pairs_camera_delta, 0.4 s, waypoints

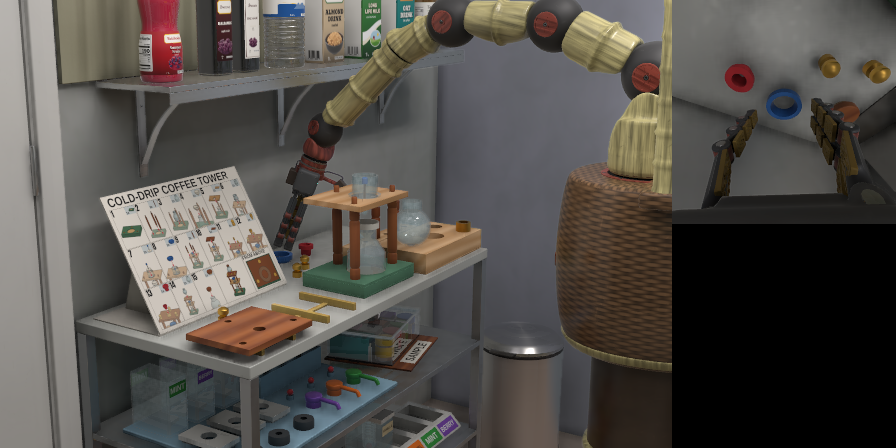R -119 31 2396, -34 91 25, -7 24 -97, 77. Base. Camera 657, 0 -97 -24

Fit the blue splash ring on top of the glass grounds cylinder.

position x=-10 y=+29 z=+8 | base forward=+0 left=+0 turn_left=+0.0
